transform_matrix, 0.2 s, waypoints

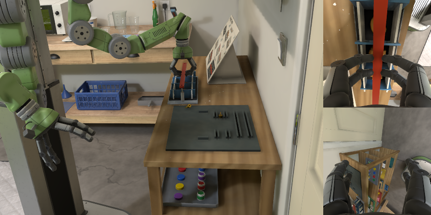R 335 -312 129, 56 22 -80, -73 -32 -60, 126, tips 18 -74 147, 18 74 147, -18 74 147, -18 -74 147. L 387 489 76, 0 0 -100, -95 -31 0, 15, tips 18 16 130, 18 -15 130, -18 -15 130, -18 16 130. Base. Camera 937 -977 640, -38 82 -42, 92 39 -6
right matrix: 0.388 -0.732 0.560 0.335 -0.922 -0.322 0.216 -0.312 0.022 -0.600 -0.800 0.129; gripper: 0.126; thumb: 0.018 -0.074 0.147; index: 0.018 0.074 0.147; middle: -0.018 0.074 0.147; ring: -0.018 -0.074 0.147
left matrix: 0.313 -0.950 0.001 0.387 -0.950 -0.313 0.001 0.489 -0.001 -0.001 -1.000 0.076; gripper: 0.015; thumb: 0.018 0.016 0.130; index: 0.018 -0.015 0.130; middle: -0.018 -0.015 0.130; ring: -0.018 0.016 0.130
base: 0.000 0.000 0.000

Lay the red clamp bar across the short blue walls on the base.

right matrix: 0.388 -0.731 0.561 0.335 -0.922 -0.323 0.216 -0.312 0.023 -0.601 -0.799 0.129
left matrix: 0.313 -0.950 0.001 0.388 -0.950 -0.313 0.001 0.490 -0.001 -0.001 -1.000 0.076; gripper: 0.000; thumb: 0.018 0.010 0.127; index: 0.018 -0.004 0.124; middle: -0.018 -0.004 0.123; ring: -0.018 0.004 0.124
